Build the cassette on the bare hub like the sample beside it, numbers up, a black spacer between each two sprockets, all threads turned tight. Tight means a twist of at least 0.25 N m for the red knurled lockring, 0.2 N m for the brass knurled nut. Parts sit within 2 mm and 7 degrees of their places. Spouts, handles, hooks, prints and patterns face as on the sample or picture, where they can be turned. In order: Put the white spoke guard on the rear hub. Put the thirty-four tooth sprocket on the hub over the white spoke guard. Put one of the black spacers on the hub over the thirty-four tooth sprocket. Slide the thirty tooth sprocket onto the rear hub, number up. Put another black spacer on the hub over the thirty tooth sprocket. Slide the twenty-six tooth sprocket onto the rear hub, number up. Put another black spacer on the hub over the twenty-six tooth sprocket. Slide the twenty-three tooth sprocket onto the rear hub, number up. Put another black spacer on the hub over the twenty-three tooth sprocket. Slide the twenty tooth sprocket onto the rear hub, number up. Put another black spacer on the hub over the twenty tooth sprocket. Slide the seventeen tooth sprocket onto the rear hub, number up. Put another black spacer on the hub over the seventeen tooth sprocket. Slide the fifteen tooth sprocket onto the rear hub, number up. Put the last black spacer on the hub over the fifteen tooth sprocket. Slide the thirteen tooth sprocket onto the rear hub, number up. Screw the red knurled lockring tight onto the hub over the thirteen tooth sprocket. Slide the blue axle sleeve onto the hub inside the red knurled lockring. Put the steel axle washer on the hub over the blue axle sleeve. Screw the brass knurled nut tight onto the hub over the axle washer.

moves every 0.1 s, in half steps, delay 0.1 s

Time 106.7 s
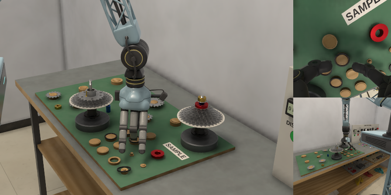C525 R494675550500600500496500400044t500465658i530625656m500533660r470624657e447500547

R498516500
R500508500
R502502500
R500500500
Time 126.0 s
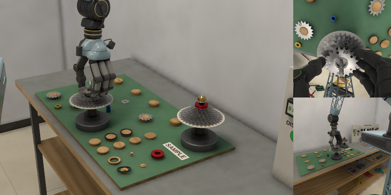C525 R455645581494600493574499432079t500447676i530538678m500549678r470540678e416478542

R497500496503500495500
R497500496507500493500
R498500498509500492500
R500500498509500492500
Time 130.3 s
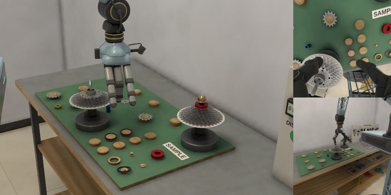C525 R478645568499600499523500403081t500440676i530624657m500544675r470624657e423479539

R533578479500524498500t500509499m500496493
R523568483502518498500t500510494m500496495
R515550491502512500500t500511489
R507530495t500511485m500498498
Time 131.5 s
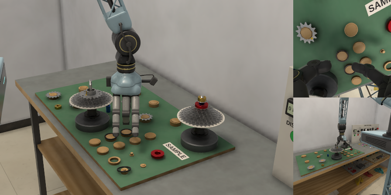C525 R486667563500600500503500400046t500463659i530624657m500532660r470624657e439493547

R500540502
R500542500t500501499
R500538498
R500526498502500498500
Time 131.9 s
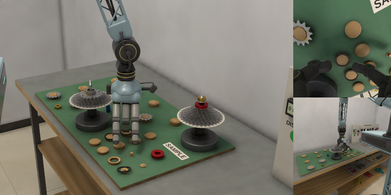C525 R486675563499600500503500400045t500465658i530624657m500533660r470624657e444499549

R498516500
R500508500
hold
hold
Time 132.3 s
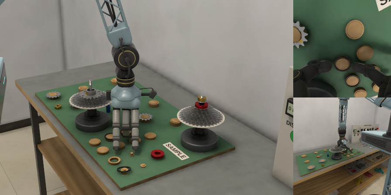C525 R486679563500600500503500400045t500465658i530624657m500533660r470624657e447502549

hold
Rt500502500m500497500
Rt500505500m500493500
Rt500508500m500490500
Rt500506500m500495500
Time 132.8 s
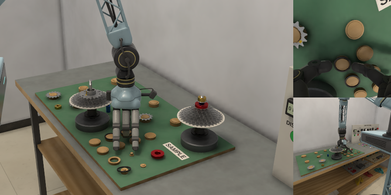C525 R486679563500600500503500400041t500466658i530624657m500530660r470624657e447502549

Rt500504500m500500501
Rt500499499m500498499r500500501
Rt500501499i500494505m500494498r500495504
Ri500493506r500493506
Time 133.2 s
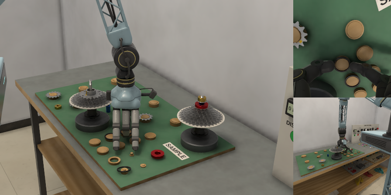C525 R486679563500600500503500400033t500470658i530624657m500527661r470625657e447502549

Rt500502499i500492506m500493498r500491508
R500500500i500492506r500495504
Ri500492506r500497502
Ri500492505r500497502
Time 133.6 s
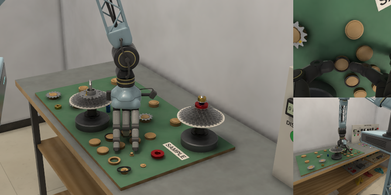C525 R486679563500600500503500400033t500470658i530616664m500526660r470614666e447502549

Ri500492505
R500498500i500492505r500497502
R500492500i500492504r500497502
R500486500
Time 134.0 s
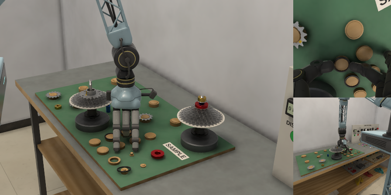C525 R486678563500600500503500400033t500470658i530605671m500526661r470610669e446501549

R500480500
R500466500t500503499r500498501
R500444500
R498422500r500498501
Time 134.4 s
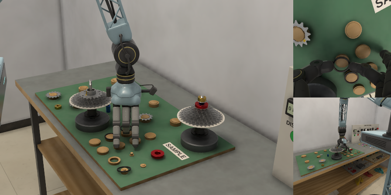C525 R486673563500600500503500400033t500469658i530600673m500526661r470607670e442496547

R495406503r500497501
R482400512
R465398519r500496502
R443402532r500496502
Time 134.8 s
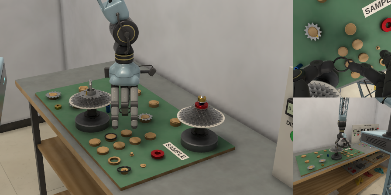C525 R484656564501600501503501400033t500469658i530600673m500526661r470604672e431486543

R425412542
R412430548
R408452551
R416474548
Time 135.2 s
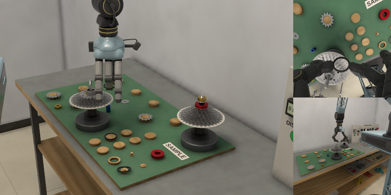C525 R467636573501600501503501400033t500469658i530600673m500526661r470601673e407473538

R432494536
R454514524500500500500
R476530513
R491540506
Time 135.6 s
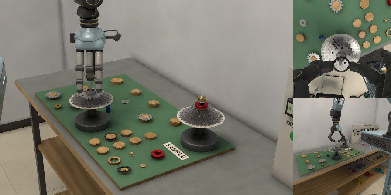C525 R455635580501600500503500400033t500469658i530600673m500526661r470601673e400473539

R498544502
R500538498
R500526498
R502514498
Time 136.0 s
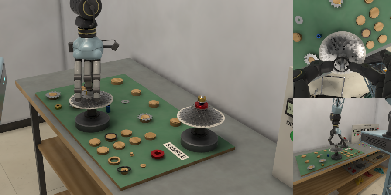C525 R454644581501600500503500400033t500469658i530600673m500526661r470601673e403477544

R500506500
hold
hold
hold
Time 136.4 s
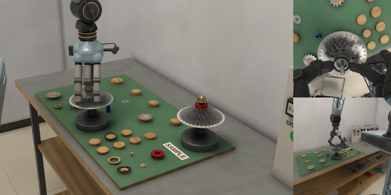C525 R454646581501600500503500400033t500469658i530600673m500526661r470601673e404478545

R504500499498500509500
R506502499495500517500
R507504496494500522500
R507506496494500522500
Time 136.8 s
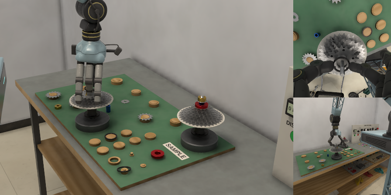C525 R455646580493600498503498400033t500469658i530600673m500526661r470601673e407479546

R504504497495500517500
R502504500
R498504500501500504500
hold
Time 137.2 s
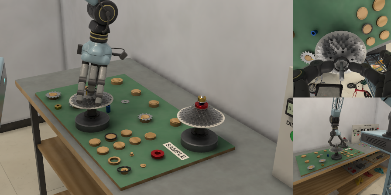C525 R455647580484599495503496400033t500469658i530600673m500526661r470601673e414482547

R498500498500500498500
R496500499499500496500
R494500499500500490500
R498502498501500485500
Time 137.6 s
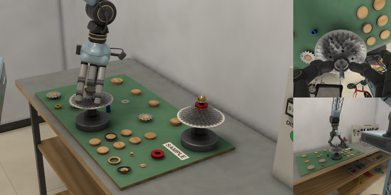C525 R454647580485599495503496400033t500469658i530600673m500526661r470601673e413482548

R498502498501500484500
R498502500501498484500
R500502500500500488500
R500502500500500492500
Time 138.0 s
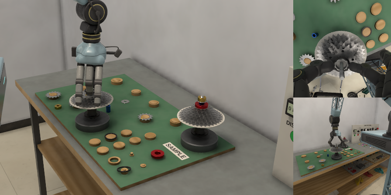C525 R454648580496600496503496400033t500469658i530600673m500526661r470601673e407481548

hold
R500500500500500498500
hold
hold
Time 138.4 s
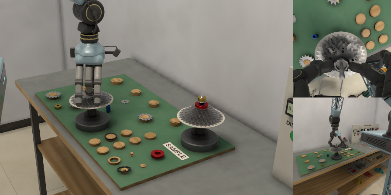C525 R454648580499600496503496400033t500469658i530600673m500526661r470601673e405481549

R502510498
R502518498
R500516500
hold
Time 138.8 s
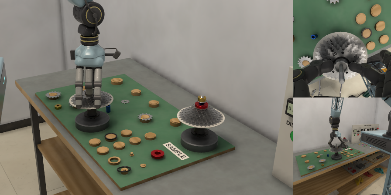C525 R454650580499600496503496400033t500469658i530600673m500526661r470601673e405482550

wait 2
Rt500502500m500496498
Rt500501500m500498499
Rt500499500m500501500
hold
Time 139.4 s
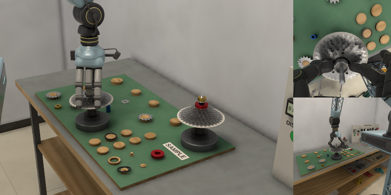C525 R454650580499600496503496400033t500469658i530600673m500526660r470601673e406482550

Rt500498500m500501500
Rt500498500m500502500
Rt500495500m500504500
Rt500493501i500508496m500508500r500508496
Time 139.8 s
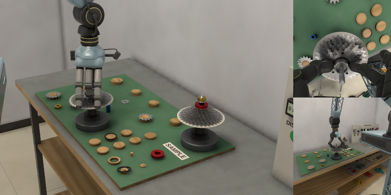C525 R454650580499600496503496400036t500468657i530600673m500527660r470601673e406482550

Rt500493502i500516491m500508500r500515491
Rt500494502i500518488r500516489
R500498500i500514490m500504500r500514489
R500490500t500499502i500511491m500500499r500511491
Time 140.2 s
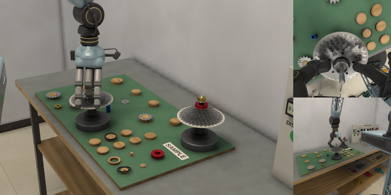C525 R454650580499600496503496400049t500463658i530616664m500535660r470615664e406482550

R500476500t500504500i500504497m500494498r500505496
R499452504500494500500t500508498i500495504m500488496r500496503
R494432511500488500500t500510497i500492506m500486496r500492506
R487424527500472500500t500499500i500503497m500502502r500503498
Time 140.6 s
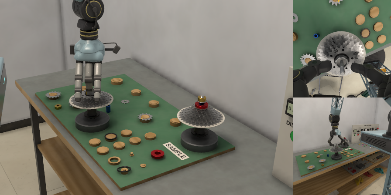C525 R454643581499600496505496400038t500466658i530620661m500527657r470620661e403479547

R477430546500452500500t500497501m500508504r500506496
R466450566500430500500t500496501m500509503r500506495
R459472582500414500500
R455494591500406502500r500501499
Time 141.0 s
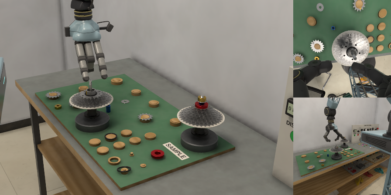C525 R449630591501600496544496410044t500465658i530624657m500532660r470623658e398473540

R453512591502404502500r500504496
R458530584502410502500
R460548575502418502500r500504497
R469568559502436502500
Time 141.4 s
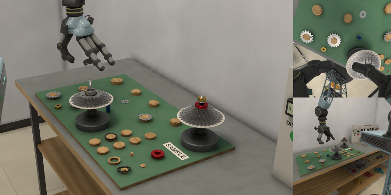C525 R438635612503600498593497464045t500465658i530624657m500533660r470623659e400479547

R480582541502456502500r500502498
R490588520502476502500
R495588507
R500576500
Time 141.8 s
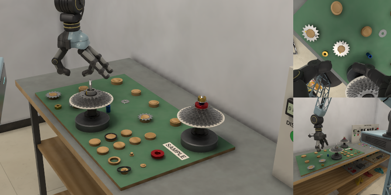C525 R435653618502600499599498486045t500465658i530624657m500533660r470625656e405490558

R500560498
R502540498502500500500
R502526498
hold
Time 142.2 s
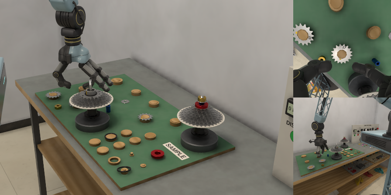C525 R436663618502600499599498486045t500465658i530624657m500533660r470625656e407496563

R500504498
R500500498
hold
hold
Rt500494507i500496504m500506506r500495504
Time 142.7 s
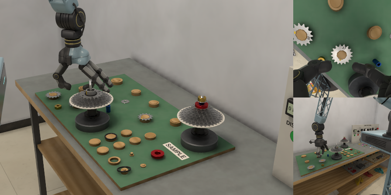C525 R435663618502600499599498485045t500465658i530624657m500533660r470625656e407496563

Rt500476518i500485512m500524517r500484512
Rt500459519i500475517m500544518r500475517
Rt500455511i500473516m500547510r500472516
Ri500480510
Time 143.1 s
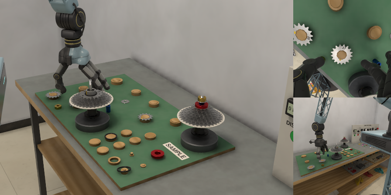C525 R435663618502600499599498485110t500435678i530606671m500568679r470606670e407496563

Rt500484499r500489505
Rt500491498m500504499
hold
Rt500498499i500497501m500499500r500497501
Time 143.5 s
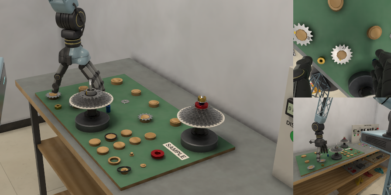C525 R435663618502600499599498485152t500410677i530591678m500590678r470591678e407496563

R500504500t500504499i500494500m500495500r500494500
R500510500t500508499i500491500m500492500r500491500
R500514500t500510499i500490500m500490500r500490500
R500514500t500510500i500490500m500490500r500490500
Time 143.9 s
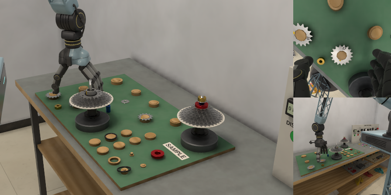C525 R435664618502600499599498485145t500415676i530583678m500583679r470582678e408497564

R500514498t500509500i500490500m500490500r500490500
R500518498t500507500i500490500m500490500r500490500
R500520498t500506500i500489500m500490500r500489500
R500520500t500506500i500489500m500490500r500489500
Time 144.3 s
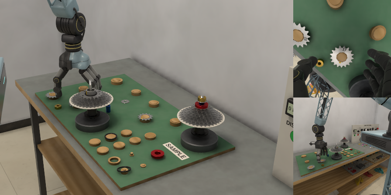C525 R435668618502600499599498485122t500425677i530570678m500570679r470569678e408499565

R500520500t500507500i500489500m500490500r500489500
R500518500502500500500t500508499i500489500m500490500r500489500
R500516500t500509499i500495500m500489500r500495500
R500514498t500509500i500495500m500496500r500495500
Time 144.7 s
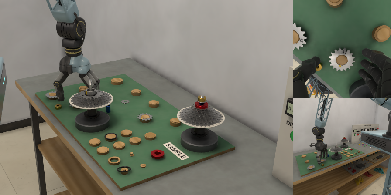C525 R436673618502600500599498485098t500435676i530556678m500556679r470555678e409502568

R500512498t500509500i500496500m500496500r500496500
R500510500t500506500i500499500m500500499r500500499
R500506500t500504500i500496500m500495500r500497500
R500504500t500499500i500499500m500499500r500499500
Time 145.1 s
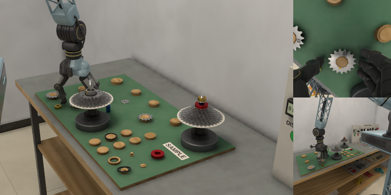C525 R435675618502600500599498485088t500442676i530553678m500553678r470553678e410504569

R500504500t500502500i500499500m500499500
R500504500t500504500
Rt500500499
Rt500509500i500495500m500495500r500495500
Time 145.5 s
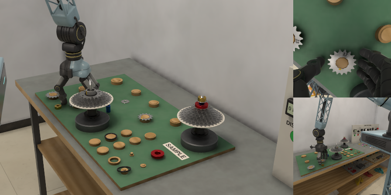C525 R435676618502600500599498485084t500444676i530552678m500551678r470552678e410505569

Rt500501500i500499500m500501500r500499500
Rt500502500i500501500m500501500r500501500
Rt500501500i500498500m500498500r500498500
Rt500505500i500495500m500495500r500495500
hold
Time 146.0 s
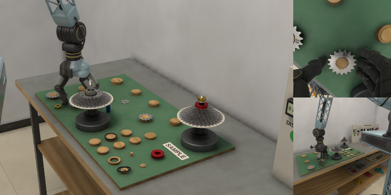C525 R435676618502600500599498485079t500447676i530549678m500549678r470550678e410505569

Rt500505500i500495500m500495500r500495500
Rt500505500i500495500m500495500r500495500
Rt500505500i500495500m500495500r500495500
Rt500505500i500495500m500499500r500495500
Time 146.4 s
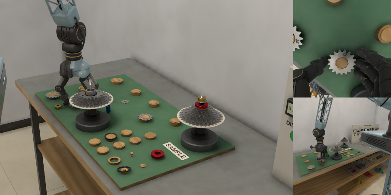C525 R435676618502600500599498485068t500453676i530543678m500544678r470543678e410505569

Rt500499500i500495500r500495500
Rt500499500i500495500r500495500
Ri500495500m500499500r500495500
Ri500495500r500495500
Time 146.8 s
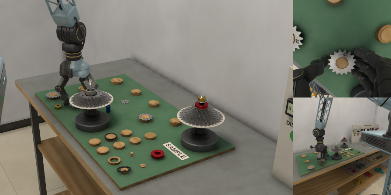C525 R435676618502600500599498485069t500453676i530537678m500545678r470538678e410505569

Ri500495500r500495500
Ri500495500r500495500
Ri500495500r500500499
Ri500499500r500499500
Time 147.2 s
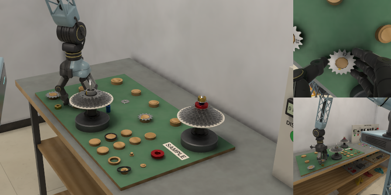C525 R436676618502600500599498485069t500452676i530532678m500544678r470534678e410505569

Rt500504499i500499499m500498499r500498499
Rt500505499r500497499
Ri500498499
Rm500498500r500497500
hold
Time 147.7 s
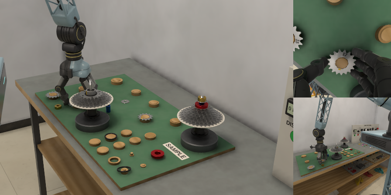C525 R435676618502600500599498485067t500453676i530532678m500544678r470533678e410505569

hold
R500494498
R500488498
R500480500
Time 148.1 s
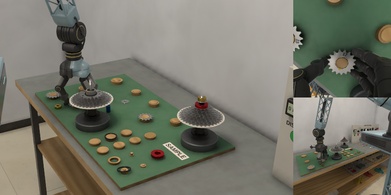C525 R435675618502600500599498485067t500453676i530532678m500544678r470533678e410504569

R500472500
R500450500
R500426498
R502404498
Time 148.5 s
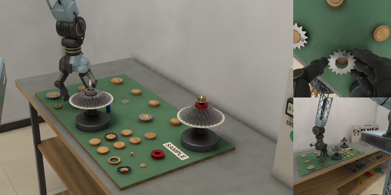C525 R435669618502600500599498485067t500453676i530532678m500544678r470533678e408500566

R506394491500504500500
R515390474498512500500
R523392454498522500500
R537404429500534502500
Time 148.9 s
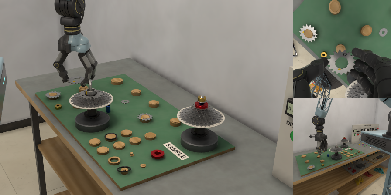C525 R437648615503600500598498482067t500453676i530532678m500544678r470533678e404485554

R547422407500544502500
R554446393498550500500
R554470391496550501500
R547494407498544500500
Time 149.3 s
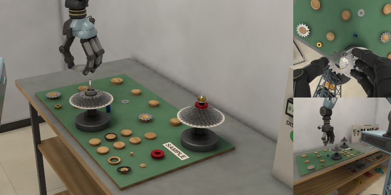C525 R446631597502600501589499454067t500453676i530532678m500544678r470533678e403472538

R538510427498534500500
R523530453498522498500
R513544475498512498500
R504552489
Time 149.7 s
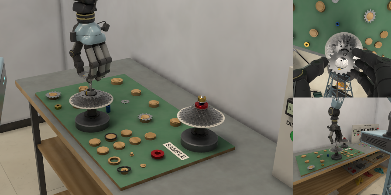C525 R453632582501600500574499433067t500453676i530532678m500544678r470533678e406470533

R501550496
R500538498500500500500
R500524500
R500510500
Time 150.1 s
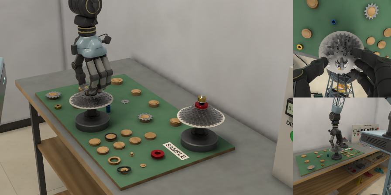C525 R454642580501600499573498431067t500453676i530532678m500544678r470533678e410475539

hold
hold
hold
R505502503491500508500
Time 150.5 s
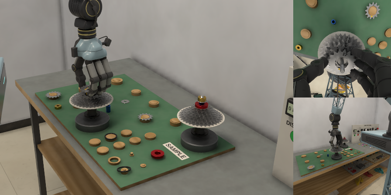C525 R454644580502600499573498431067t500453676i530532678m500544678r470533678e411476540

R507504505483498516500
R507506505486498513500
R502506500
R497502496
